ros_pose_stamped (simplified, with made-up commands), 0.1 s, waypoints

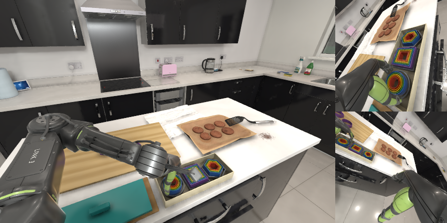R 449 -231 1197, 0 0 -100, 76 65 0, 96, tips 15 -12 123, 21 106 124, 4 106 125, -13 107 122, -28 104 102. L 395 208 989, 0 0 -100, -98 -18 0, 73, tips 15 -3 125, 24 -91 126, 7 -91 125, -10 -42 58, -22 -41 53. Base. Camera 101 47 1439, 76 46 -46, 52 -86 0
right_pose: {position: {x: 0.4488, y: -0.2305, z: 1.1974}, orientation: {x: -0.420, y: -0.908, z: -0.001, w: 0.001}}
right_gripper: {position: 0.0960}
right_thumb: {thumb_x: 0.0149, thumb_y: -0.0121, thumb_z: 0.1231}
right_index: {index_x: 0.0211, index_y: 0.1057, index_z: 0.1242}
right_middle: {middle_x: 0.0040, middle_y: 0.1063, middle_z: 0.1253}
right_ring: {ring_x: -0.0125, ring_y: 0.1067, ring_z: 0.1216}
right_little: {little_x: -0.0281, little_y: 0.1044, little_z: 0.1022}
left_pose: {position: {x: 0.3953, y: 0.2084, z: 0.9891}, orientation: {x: 0.768, y: -0.641, z: 0.003, w: 0.000}}
left_gripper: {position: 0.0733}
left_thumb: {thumb_x: 0.0150, thumb_y: -0.0027, thumb_z: 0.1246}
left_index: {index_x: 0.0240, index_y: -0.0905, index_z: 0.1258}
left_middle: {middle_x: 0.0065, middle_y: -0.0913, middle_z: 0.1254}
left_ring: {ring_x: -0.0103, ring_y: -0.0417, ring_z: 0.0581}
left_little: {little_x: -0.0217, little_y: -0.0409, little_z: 0.0528}
base: {forward: 0.0000, left: 0.0000, turn_left: 0.000}

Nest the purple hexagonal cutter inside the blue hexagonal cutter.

right_pose: {position: {x: 0.4486, y: -0.2301, z: 1.1976}, orientation: {x: -0.427, y: -0.904, z: -0.001, w: 0.001}}
right_thumb: {thumb_x: 0.0149, thumb_y: -0.0120, thumb_z: 0.1231}
left_pose: {position: {x: 0.3955, y: 0.2179, z: 1.0125}, orientation: {x: 0.768, y: -0.641, z: 0.003, w: 0.000}}
left_gripper: {position: 0.0758}
left_thumb: {thumb_x: 0.0150, thumb_y: -0.0011, thumb_z: 0.1246}
left_index: {index_x: 0.0240, index_y: -0.0921, index_z: 0.1258}
left_middle: {middle_x: 0.0065, middle_y: -0.0930, middle_z: 0.1253}
left_ring: {ring_x: -0.0103, ring_y: -0.0402, ring_z: 0.0641}
left_little: {little_x: -0.0210, little_y: -0.0396, little_z: 0.0545}
base: {forward: -0.0006, left: -0.0004, turn_left: 0.000}
